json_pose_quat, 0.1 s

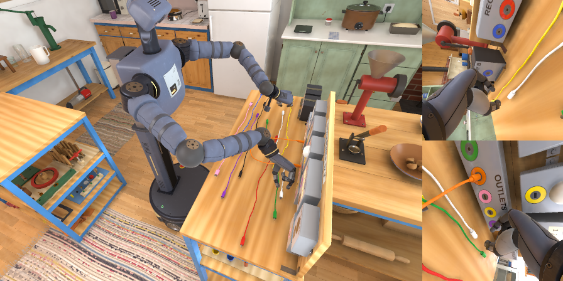R 673 -268 927, 6 -59 -81, 100 6 3, 12, tips 15 28 124, 15 66 126, 6 43 74, -10 40 66, -21 39 59. L 647 289 928, 3 59 -81, -100 1 -3, 12, tips 16 -28 124, 15 -66 125, 6 -43 74, -10 -41 66, -21 -39 59. Base. Camera 585 -811 1691, -25 67 -70, 96 29 -7
{"right": {"position": [0.673, -0.268, 0.927], "rotation": [0.235, 0.655, 0.689, -0.202], "gripper": 0.012, "thumb": [0.015, 0.028, 0.124], "index": [0.015, 0.066, 0.126], "middle": [0.006, 0.043, 0.074], "ring": [-0.010, 0.040, 0.066], "little": [-0.021, 0.039, 0.059]}, "left": {"position": [0.647, 0.289, 0.928], "rotation": [0.231, -0.671, 0.674, 0.207], "gripper": 0.012, "thumb": [0.016, -0.028, 0.124], "index": [0.015, -0.066, 0.125], "middle": [0.006, -0.043, 0.074], "ring": [-0.010, -0.041, 0.066], "little": [-0.021, -0.039, 0.059]}, "base": [0.000, 0.000, 0.000]}

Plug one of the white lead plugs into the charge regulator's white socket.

{"right": {"position": [0.679, -0.258, 0.907], "rotation": [0.278, 0.652, 0.659, -0.253], "gripper": 0.013, "thumb": [0.016, 0.028, 0.124], "middle": [0.006, 0.043, 0.073], "little": [-0.021, 0.040, 0.059]}, "left": {"position": [0.648, 0.288, 0.913], "rotation": [0.269, -0.660, 0.658, 0.244], "ring": [-0.010, -0.040, 0.065]}}
